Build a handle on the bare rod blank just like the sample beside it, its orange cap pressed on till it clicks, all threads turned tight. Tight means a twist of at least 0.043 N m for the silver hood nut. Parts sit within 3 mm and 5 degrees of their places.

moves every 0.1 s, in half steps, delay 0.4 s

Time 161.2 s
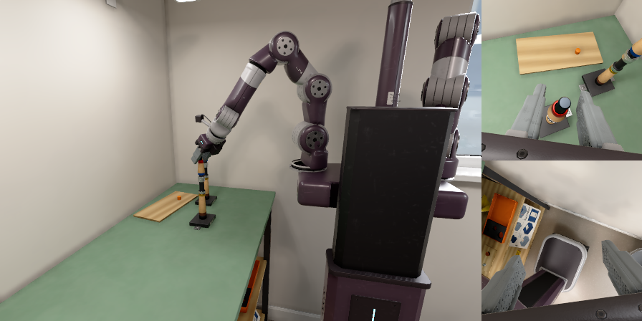C515 R665559500470590531593520532094e651460442 L460563485448573544565501576039e534468462

L464462546
L436472569500502500500
L423486579500504500500
L422498580
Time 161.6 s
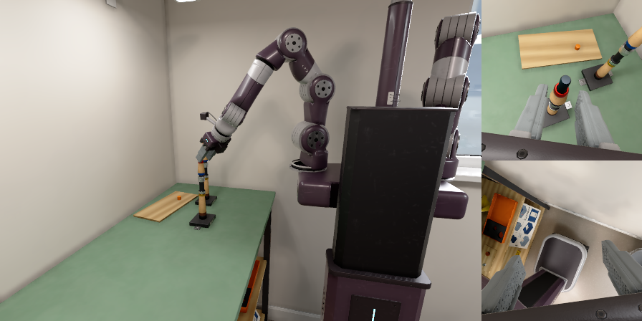C515 R665559500470590531593520532094e651460442 L465559481448573544565501576035e539465461

L425514578
L428526578501502501500
L433540575
L437552570501502501500
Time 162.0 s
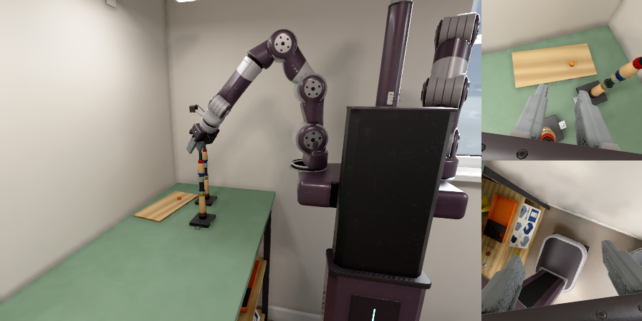C515 R665559500470590531593520532094e651460442 L452555495449574544567501575035e534465465

L443566565501502501500
L447574560
L454580556500502503500
L463584553
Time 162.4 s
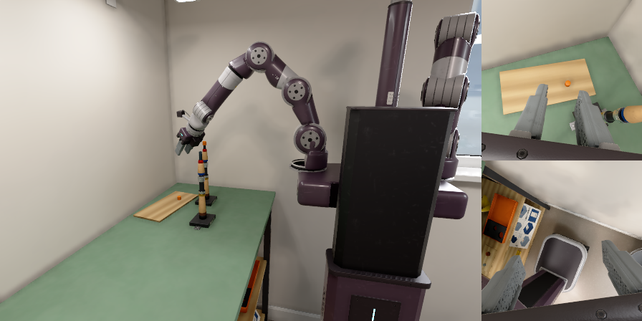C515 R665559500470590531593520532094e651460442 L437563511450574545568500574035e518473473

L472592549501502501500
L479596541501502501500
L491600536
L501598531500502503500
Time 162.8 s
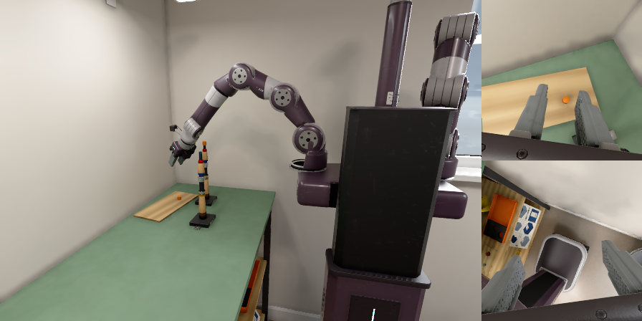C515 R665559500470590531593520532094e651460442 L426579524451574546569500572035e504487482

L509584522
L513560513
Re500502500 L510532504e496526507
Le496510501
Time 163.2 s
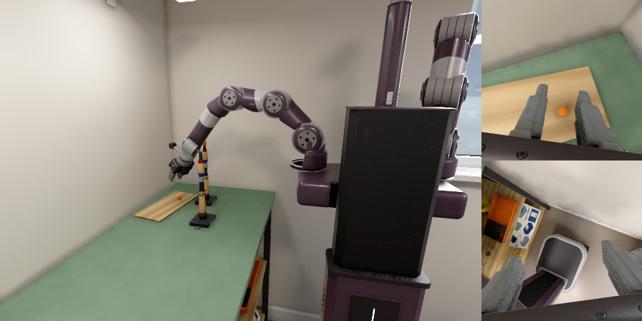C515 R665559500470590531593520532094e651460442 L422600532452574547570500571035e496505488

hold
hold
hold
L503498500
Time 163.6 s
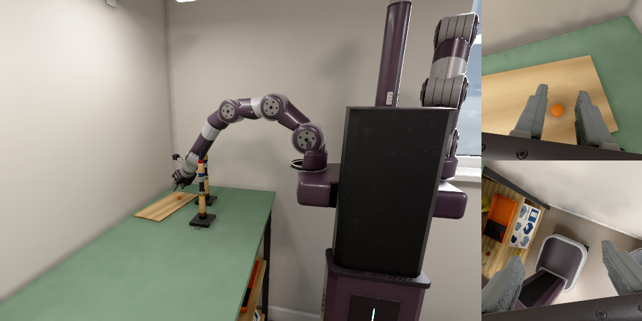C515 R665559500470590531593520532094e651460442 L424611535452574547571501571035e495517491

L503508500
L501524501
L501538501500502500500
L501542501
L501536499
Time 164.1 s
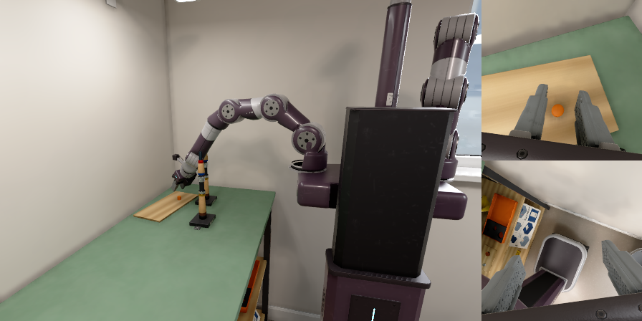C515 R665559500470590531593520532094e651461442 L424611535452574547571501571035e495517491

L503526497
L501514499
hold
hold
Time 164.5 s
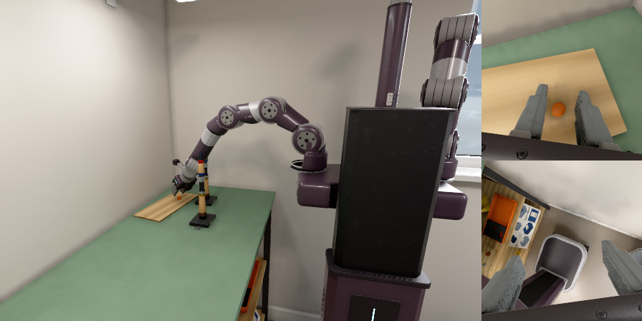C515 R665559500470590531593520532094e651461442 L423618536452574548571501570035e494523492

hold
hold
hold
L503496497
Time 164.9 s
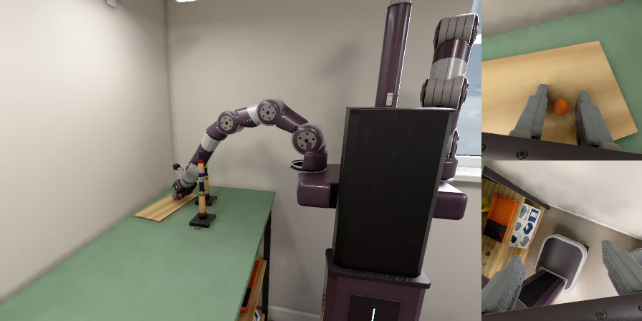C515 R665559500470590531593520532094e651461442 L423623535452574548571501570035e493527492

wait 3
L503498500500500500473
hold
hold
L501498499
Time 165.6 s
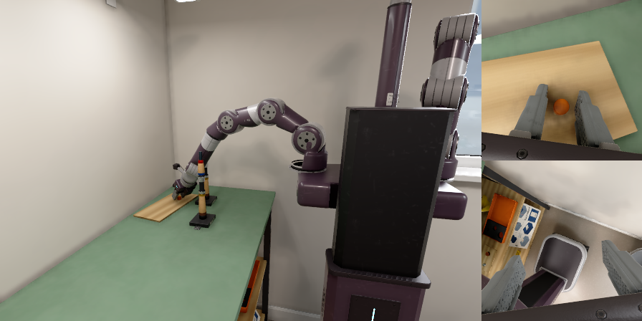C515 R665559500470590531593520532094e651461442 L423622535452574548571501570035e493527492

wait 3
L503470500
L499440499
L489414497500498500500
L479402493
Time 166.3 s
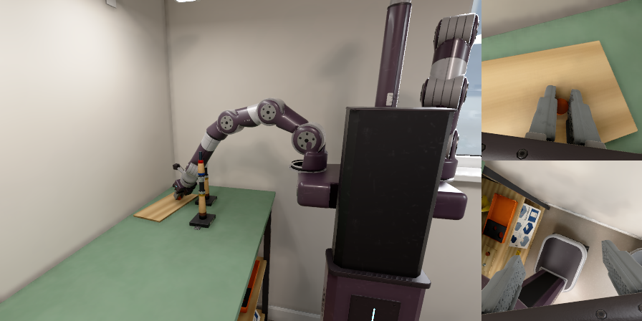C515 R665559500470590531593520532094e651461442 L423622535452574548571501570017e493527492

L479394485
L488394475500498500500
L505394466
L519398460
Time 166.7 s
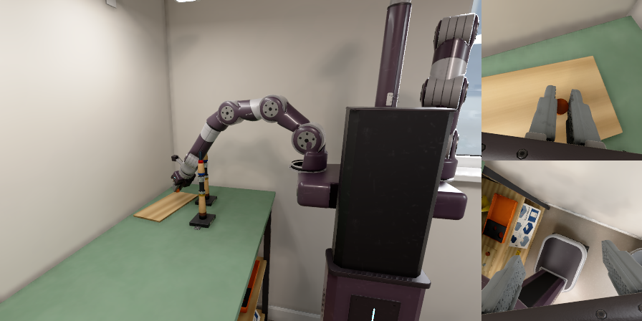C515 R665559500470590531593520532094e651461442 L422610535452574547570501571017e494518491

L532402453499498499500
L540408450
L546414447500498497500
L553418445
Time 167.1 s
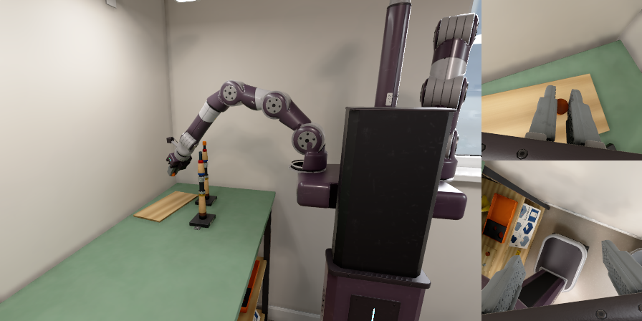C515 R665559500470590531593520532094e651461442 L420588529451573547570501572017e497501487

L558424442
L560428441499498499500
L564432440
L567438437
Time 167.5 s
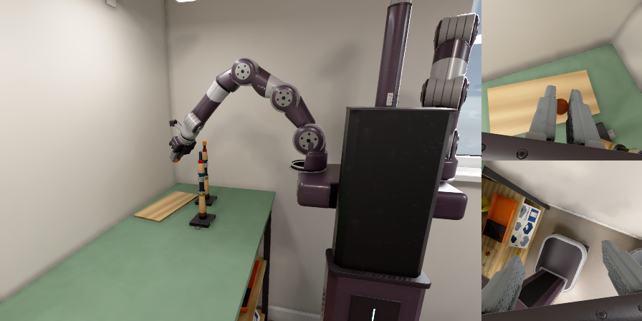C515 R665559500470590531593520532094e651461442 L428569519450573546568501573017e507483480

L571444435
L574450432500498497500
L577460429
L577472427499498499500
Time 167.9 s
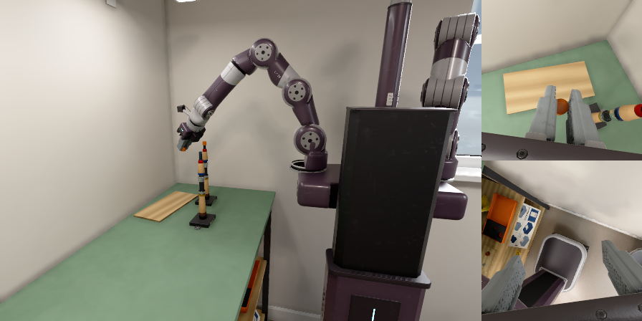C515 R665559500470590531593520532094e651461442 L441554506449573545567501574017e522470472

L575490425499498499500
L571508427
L556524443499498499500
L536530460
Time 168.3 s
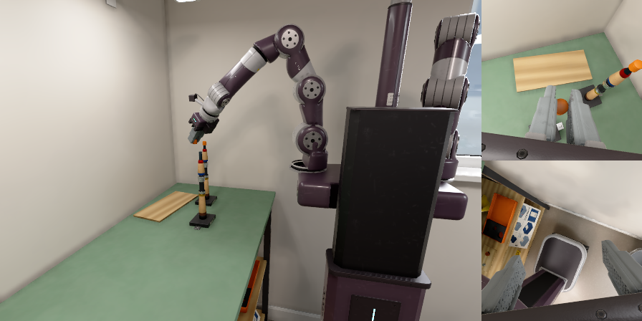C515 R665559500470590531593520532094e651461442 L456545492449573545567500575017e539462465

L518522478
hold
hold
hold
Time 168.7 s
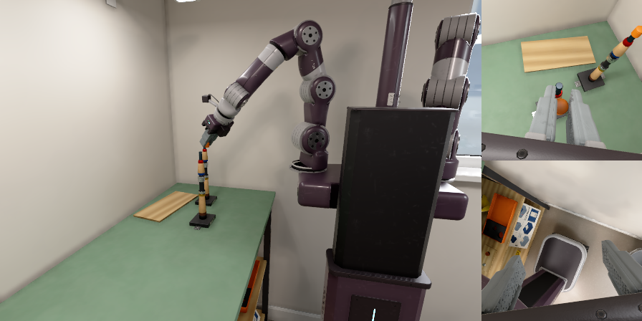C515 R666559500470590531593520532094e651461442 L469547478448573544565501576017e551460463

hold
hold
L487500513
L472502526
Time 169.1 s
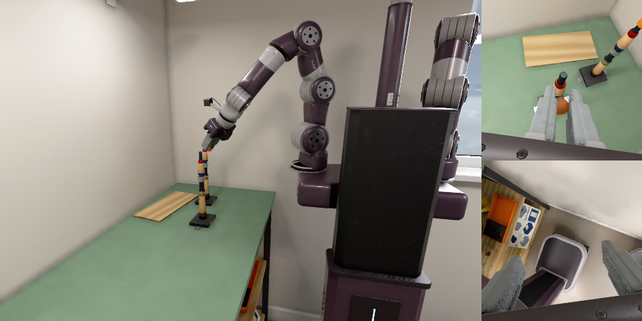C515 R665559500470590531593520532094e651461442 L470549476448574544565501576017e550460462

L464504535
L464504532
L472506526
L483510517
L493512507
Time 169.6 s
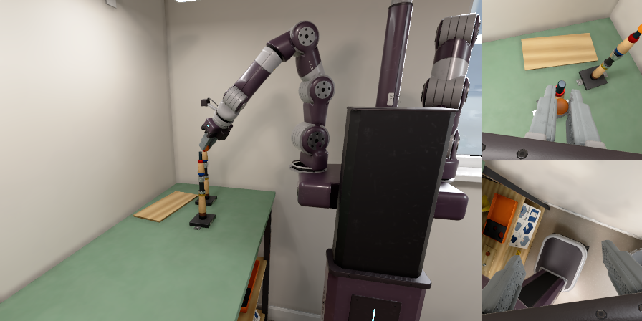C515 R665559500470590531593520532094e651461442 L466549480449574543565501576017e548461462

L499510501
hold
hold
hold
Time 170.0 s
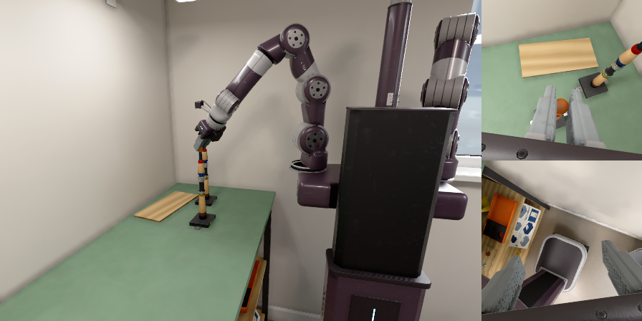C515 R665559500470590531593520532094e651461442 L461552484449574544565501576017e542462463

L501504501
L501508501
L503510500
L501508499
L500508500
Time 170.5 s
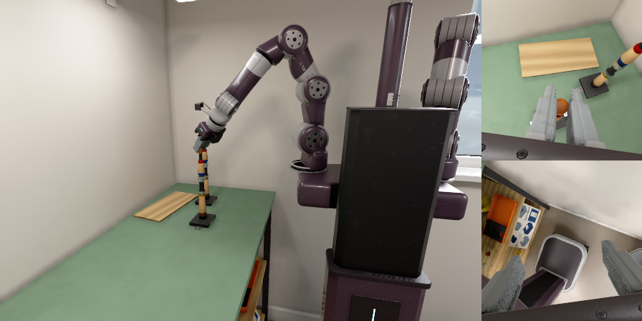C515 R665559500470590531593520532094e651461442 L461553484448574544565501576017e541463463

L501512501
L501516501
L500520500
hold
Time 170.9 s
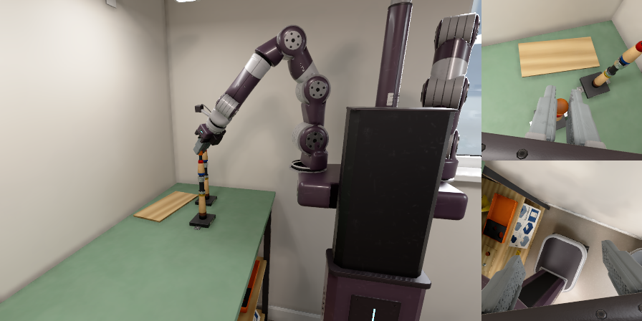C515 R665559500470590531593520532094e651461442 L461554484448574544565501576017e540463463

hold
hold
L501512499
L501504499
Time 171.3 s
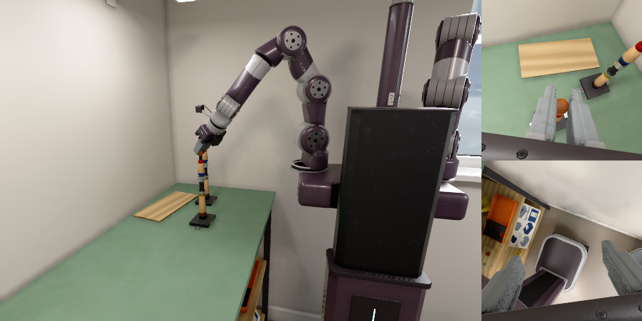C515 R666560500470590531593520532094e651461442 L461555484447573544565501576017e539464463

L501496499
L501490499
hold
hold
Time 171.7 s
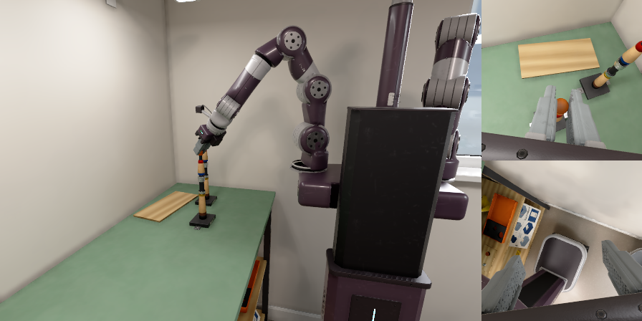C515 R666560500470590531593520532094e651461442 L461555484448573544565501576017e539464463

L501494499500500500519
L501498499
L503500500
hold
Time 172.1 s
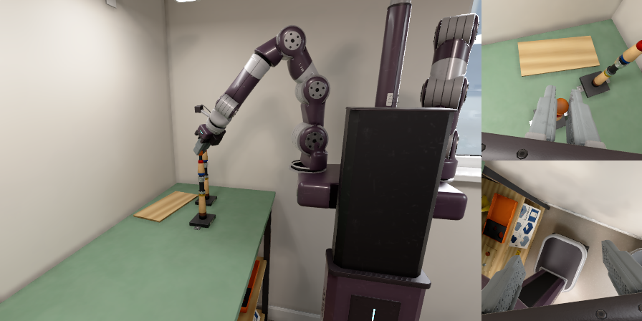C515 R665559500470590531593520532094e651461442 L461555484449574544565500576017e540463463

hold
hold
hold
hold
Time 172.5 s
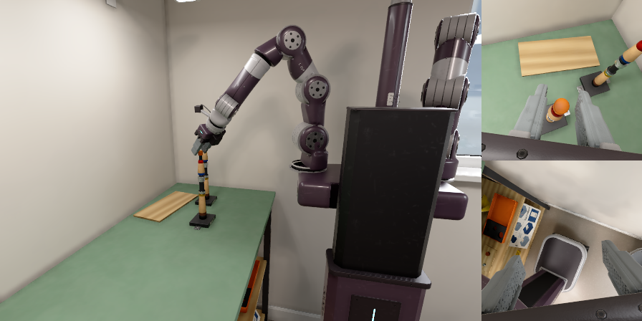C515 R665559500470590531593520532094e651461442 L461555484449574544565500576036e539463463

hold
hold
L501500501
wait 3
L518486487
L538474470
L553462457
L559456451
L561454448500500500500
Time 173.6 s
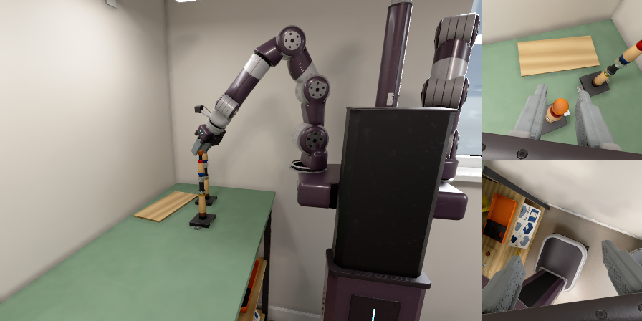C515 R665559500470590531593520532094e651461442 L461555484449574544565500576036e539464463

L560458450
L550466460
L538474470
L521486484
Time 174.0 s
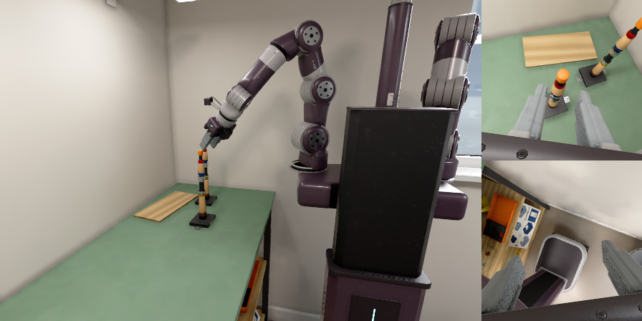C515 R665559500470590531593520532094e651461442 L472547475448574544565501576036e551460462

hold
hold
hold
hold
